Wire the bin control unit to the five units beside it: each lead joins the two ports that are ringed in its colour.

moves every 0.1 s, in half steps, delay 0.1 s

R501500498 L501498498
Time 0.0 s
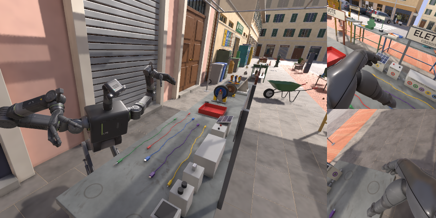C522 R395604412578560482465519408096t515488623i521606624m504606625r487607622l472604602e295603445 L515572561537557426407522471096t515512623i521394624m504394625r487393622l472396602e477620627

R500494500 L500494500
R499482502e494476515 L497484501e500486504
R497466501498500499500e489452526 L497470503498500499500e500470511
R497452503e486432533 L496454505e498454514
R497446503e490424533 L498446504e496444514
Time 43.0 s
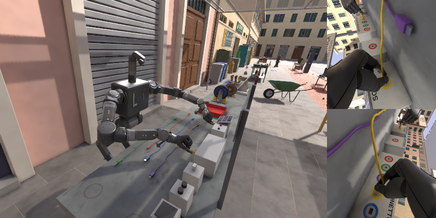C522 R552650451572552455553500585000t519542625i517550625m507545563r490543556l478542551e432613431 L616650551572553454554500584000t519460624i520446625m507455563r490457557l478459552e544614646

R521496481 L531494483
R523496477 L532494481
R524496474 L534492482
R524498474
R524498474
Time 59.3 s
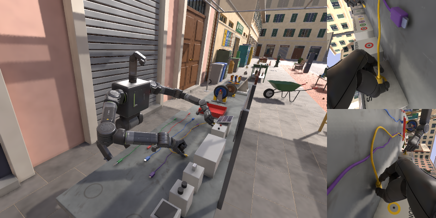C522 R542660454567573484523500597000t514536624i519558626m506544566r491541558l479540553e430612431 L619653549569556454555500583013t515473624i515432626m507457574r490460566l479461559e545615643

R506388507502530501500t505515495i499482493m500501498r499501499e496428485
R517390512502536501500t505514496i498484494r499501499l500501499
R529434504501536503500t505508498i499490496m500501499l500501499
R542494490501530503500i501490497r500501499
R542536479501522503500t501511497
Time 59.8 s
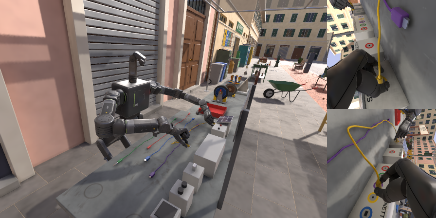C522 R546640454559574468547500588002t517534625i516558626m506545563r490542556l478541551e434599429 L618653549570555454555500583013t515473624i515432626m507457574r490460566l479461559e545615643

R533544479
R517530486t500513496i502488496r500501500
Rt500510497i502489497
R498498499i501490497
hold
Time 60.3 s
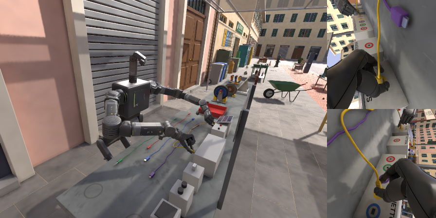C522 R552648450556575464553501585002t517535625i516559626m506545563r490543556l478542551e438602431 L619653549569556454555500583013t515473624i515432626m507457574r490460566l479461559e545615643

hold
R500500496496498494500
R501502494494496489500
R501504494493496486500
R500506496493496486500
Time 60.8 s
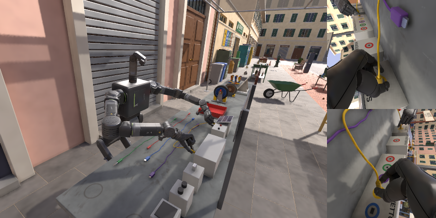C522 R553648449560571463552500585002t517535625i516559626m506545563r490543556l478542551e437604431 L619653549569556454555500583013t515473624i515432626m507457574r490460566l479461559e545615643

R500508496494496489500
R499510497497498492500
R501504498
Rt500509497i502489496
hold
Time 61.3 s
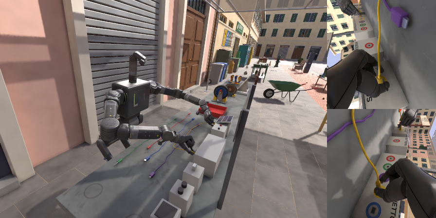C522 R553650449566565462550500586002t517535625i516559626m506545563r490543556l478542551e436606431 L619653549569556454555500583013t515473624i515432626m507457574r490460566l479461559e545615643

hold
hold
hold
R500498500t500511497i501491497
R504498500499502502500
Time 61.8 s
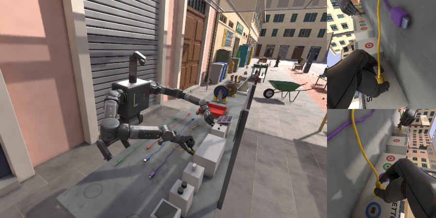C522 R553650449566565462550500586003t516534625i516558626m506545563r490543556l478542551e436606431 L619653549569556454555500583013t515473624i515432626m507457574r490460566l479461559e545615643

R508498497
R509498495
R505498493
hold
Rt500512496i502489496
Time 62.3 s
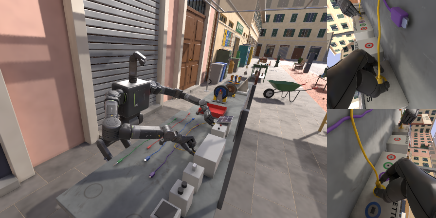C522 R555650448565566461551500586003t516534625i516558626m506545563r490543556l478542551e438606431 L619653549569556454555500583013t515473624i515432626m507457574r490460566l479461559e545615643

Rt500514496i502487496
Rt500516495i503485495
R502496496t501524490i504477490m500500501l500500501
R506496492t502533484i506467483
R508498491t503533484i506467482
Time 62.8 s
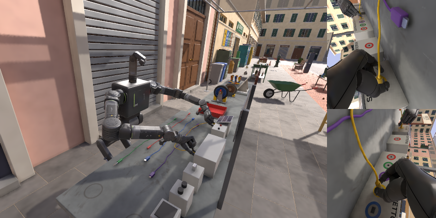C522 R555650448565566461551500586001t516536624i517558626m506545563r490543556l478542551e438606431 L619653549569556454555500583013t515473624i515432626m507457574r490460566l479461559e545615643

R508498491
R509496489m500500499
R513496486l500500499
R513498484
R512498483
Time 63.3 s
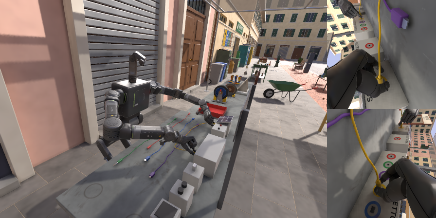C522 R556650447564566462551500586000t518536624i516558626m506545563r490543556l478542551e439606432 L618653549570555454555500583013t515473624i515432626m507457574r490460566l479461559e545615643

hold
hold
R503498493t501530486i507468483e496492498
R496500498t500522491i505476490e493492497
R497500501t500508497i501491497e496494498
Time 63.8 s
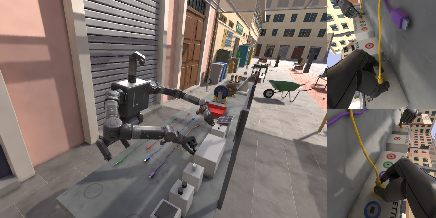C522 R556650447565566462551500586000t518536624i516558626m506545563r490543556l478542551e439605431 L618653549570555454555500583013t515473624i515432626m507457574r490460566l479461559e545615643

R498500499501500498500t501500500i500501500
Rt501499500
Rt501499500i500502500
R498498499t500499500i500502500
Rt499495499i499505499m500500502r500499501l500499501
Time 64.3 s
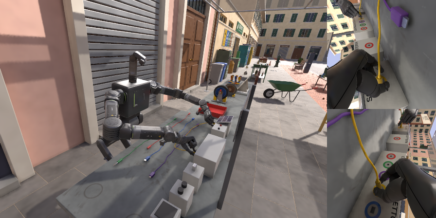C522 R556650447565565462551500586005t519533624i516561626m506545563r490543556l478542551e439605431 L619653549569556454555500583013t515473624i515432626m507457574r490460566l479461559e545615643

Rt498492499i499506499r500500503l501497503
Rt497494500m500499507r500498506l500499504
Rt498498501i500502500m500497506r500499503l501499503
Rm500499507r500497504l501500505
Rt499501500m500500505r500498504
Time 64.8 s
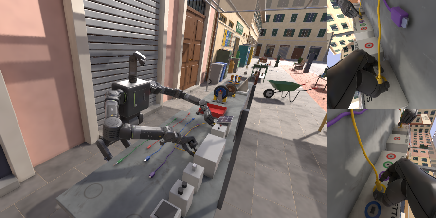C522 R556650447565565462551500586013t516527624i515567625m506543569r490541561l478539555e439605431 L619653549569556454555500583013t515473624i515432626m507457574r490460566l479461559e545615643

Rm500501504l501500504
Rl500500502
Rr500501501
Rr500501501
R492500503497502497500
R483502510492504488500
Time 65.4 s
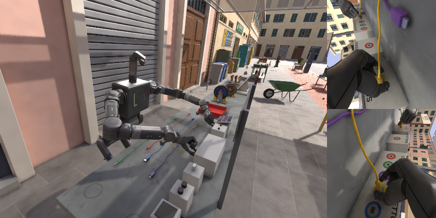C522 R556650447565565462551500586013t515528624i515567625m506543574r490540565l478539559e438605431 L619653549569556454555500583013t515473624i515432626m507457574r490460566l479461559e545615643

R472502519488504482500
R469502521488504477500
R476500516490502483500
R486500507493502491500
hold
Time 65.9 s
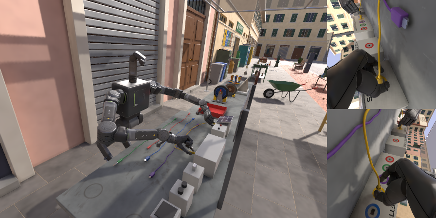C522 R551651451572552455553500585013t515528624i515567625m506543574r490540566l478539559e430613431 L618653549569556454555500583013t515473624i515432626m507457574r490460566l479461559e545615643

hold
Rt500504500i500495500
hold
Rt500504500i500495500
Rt500504500i501495500
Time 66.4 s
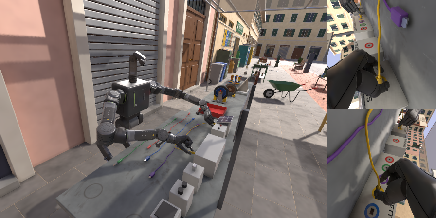C522 R551651451572551454554500584007t515531624i515563625m506543574r490540566l478539559e430613431 L619653549569556454555500583013t515473624i515432626m507457574r490460566l479461559e545615643

Ri501495500
Rt500504500i501495500
Rt500504500i500495500
Rt500504500i500495500
Rt500504500i501495500
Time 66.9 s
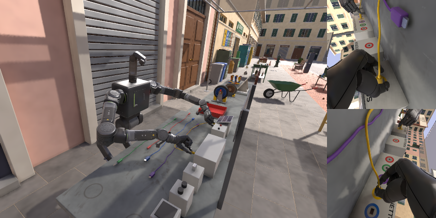C522 R551651451572551454554500584000t515536624i516556626m506543574r490540566l478539559e430613431 L619653549569556454555500583013t515473624i515432626m507457574r490460566l479461559e545615643

Rt500504499i501495498
Rt501515495i503484494m500500497r500500498l501500498
Rt502524490i504476489r500500497
R501498498t502524490i504475489m500500497l501500497
R504496495m500500497r500500497
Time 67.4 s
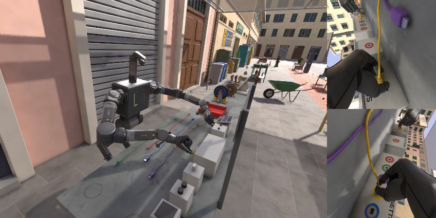C522 R551651451572551454554500584000t515538624i517553626m506543571r490540563l479539558e430613431 L619653549569556454555500583013t515473624i515432626m507457574r490460566l479461559e545615643

R507496494m500500497r500500497l501500498
R505496493501500498500t502524490m500500497r500500497l500500498
Rm500500497r500500497l500500498
hold
R505498493m500500497r500501497l500501498
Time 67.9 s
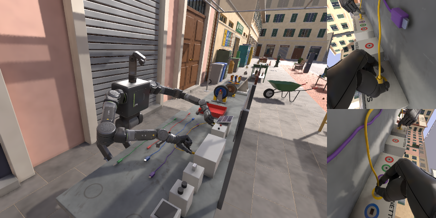C522 R551651451572552454554500584000t516537624i517553626m507544566r491540559l479539554e430613431 L618653549569555454555500583013t515473624i515432626m507457574r490460566l479461559e545615643

hold
R505496493
R506494492m500501498r499501499l500501499
R508492491
R510492487
R513494484r500502499l500501499
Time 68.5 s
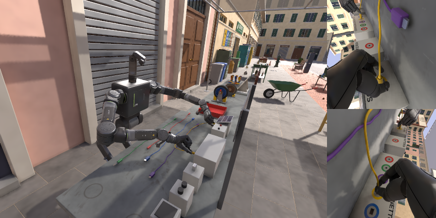C522 R551650451572552454553500585000t516537624i517553626m507545563r490541557l478541552e431612431 L618653549570555454555500583013t515473624i515432626m507457574r490460566l479461559e545615643

R517496481
R516498483t501519492i503481491
R518498479t501520491i504480490
R520498478
R523498477
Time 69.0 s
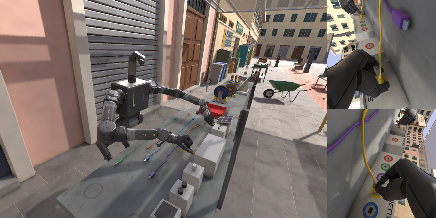C522 R553649448573551454554500584000t516541623i517550625m507545563r490543556l478542551e433610431 L618653550570555454555500583013t515473624i515432626m507457574r490460566l479461559e545615643

R513506490t501518493i503482491
Rt501514495i503486494m500500501r500500501
Rt502515494i503485493l501499501
Rt501516494i501483492
Rt502517493i502482491
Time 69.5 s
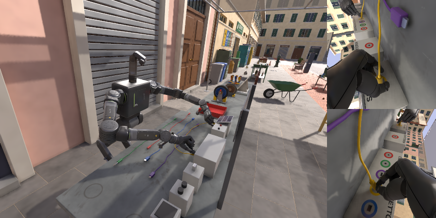C522 R555649447573551454553500584000t515541623i517551625m507545564r490543557l479541552e434610431 L619653549569556454555500583013t515473624i515432626m507457574r490460566l479461559e545615643

Rt502516493i504483492
R497500497t502515494i503483493
R497496497t501509497i502489496m500500501r500499501
Rt501507497i502491496m500500502l500500501
Rt500499499i500501499m500499505r500500503l501499503
Rt500490500i499512500m500500506r500500504l500499503
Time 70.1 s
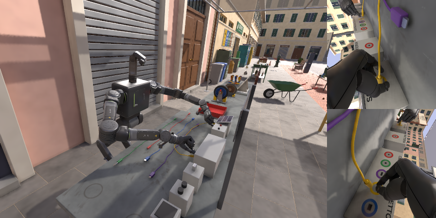C522 R555649447573551454554500584000t515541624i517551625m507545565r490542558l479541552e434609431 L619653549569556454555500583013t515473624i515432626m507457574r490460566l479461559e545615643

Rt500487501i498515500m500500506r500497505l500499506
R497496501m500500505r500497504
Rm500499504r500498503l500499504
Rm500500502r500500502
hold
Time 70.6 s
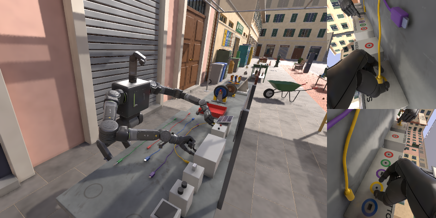C522 R555649447573551454554500584012t515528624i515566625m507544574r490539565l478539560e434609431 L619653549569556454555500583013t515473624i515432626m507457574r490460566l479461559e545615643

R495500502r500501501
R489500506r500501501
R487500505
hold
hold
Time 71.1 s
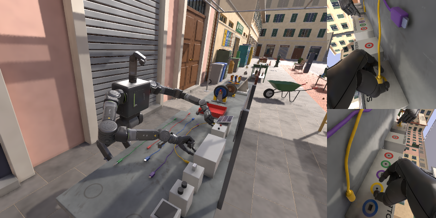C522 R554649448573551454554500584013t515527624i515566625m507544574r490540566l478539560e432610431 L619653549569556454555500583013t515473624i515432626m507457574r490460566l479461559e545615643

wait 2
R472500488511502516500t500496500i500504500
R450500474520506530500
R441496466523508534500t500496500
R448500473519504528500
R468498484512502518500
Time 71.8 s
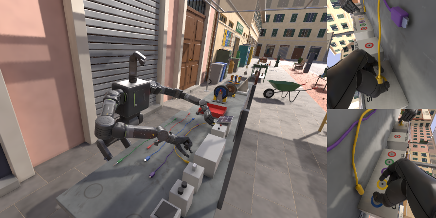C522 R545650443560568459557500582019t515523624i515570625m507544574r490540566l478539560e428600429 L619653549569556454555500583013t515473624i515432626m507457574r490460566l479461559e545615643

hold
R498498499
hold
hold
R503518497t500504500i500497500
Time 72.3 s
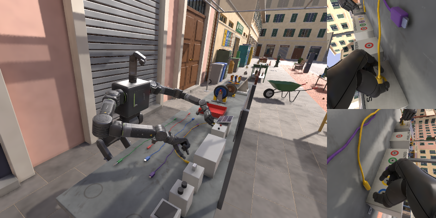C522 R542651442556573461557500582020t515523624i515570625m507544574r490540566l478539560e427600428 L619653549569556454555500583013t515473624i515432626m507457574r490460566l479461559e545615643

R509536493e512512503
R510544491t500501500i500499500e514516504
R508534492t500505499i500496499l501500499e512514503
R503528497t500501500i500499500l501500500e507514503
R501518498t500504500i500498500e506510502
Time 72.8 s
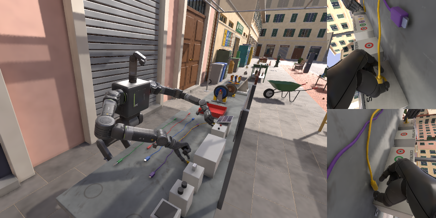C522 R544659440556573461557500582013t515528624i515566625m507544574r490540566l479539559e431603429 L619653549569556454555500583013t515473624i515432626m507457574r490460566l479461559e545615643

R498508499501498498500t501509498i501492498m500500497r500500498l500501498e504506502
Rt500499500i500500501m500499500r499500500l500501500e502502501
R498500499500500500500i499502501r500500501
Rt500498501i499503501l500500501
Rt500502501i500497501
